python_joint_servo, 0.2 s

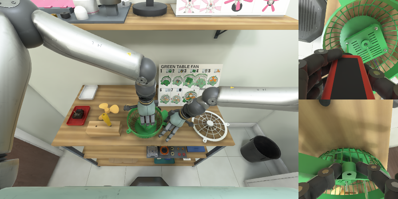R joints 87 50 -113 119 -41 -7 -15, 451 -97 90, 10 47 -88, -98 22 0, 18, tips 0 -18 145, 23 86 142, 0 18 147, -23 78 145. L joints 115 9 -118 112 -60 13 19, 440 14 182, 3 1 -100, 99 15 3, 35, tips 0 25 144, 23 -17 145, 0 -27 146, -23 -26 146. Torso joints 777. Base. Head 0 50. Camera 132 -2 699, 64 0 -77, 0 -100 0
right.servo_j([1.527, 0.871, -1.967, 2.080, -0.712, -0.117, -0.269])
right.gripper.move(0.018)
right.move_thumb(0.000, -0.018, 0.145)
right.move_index(0.023, 0.086, 0.142)
right.move_middle(0.000, 0.018, 0.147)
right.move_ring(-0.023, 0.078, 0.145)
left.servo_j([2.003, 0.161, -2.062, 1.958, -1.045, 0.219, 0.333])
left.gripper.move(0.035)
left.move_thumb(0.000, 0.025, 0.144)
left.move_index(0.023, -0.017, 0.145)
left.move_middle(0.000, -0.027, 0.146)
left.move_ring(-0.023, -0.026, 0.146)
torso.move(0.777)
base.move(0.000, 0.000, 0.000)
head.move(0.001, 0.874)

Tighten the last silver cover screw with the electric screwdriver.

right.servo_j([1.526, 0.871, -1.968, 2.081, -0.712, -0.119, -0.271])
right.move_thumb(0.000, -0.020, 0.145)
right.move_index(0.023, 0.085, 0.142)
right.move_middle(0.000, 0.017, 0.146)
left.servo_j([2.014, 0.172, -2.049, 1.963, -1.050, 0.239, 0.340])
left.gripper.move(0.020)
left.move_thumb(0.000, -0.017, 0.119)
left.move_index(0.023, -0.002, 0.138)
left.move_middle(0.000, -0.002, 0.137)
left.move_ring(-0.023, 0.000, 0.137)
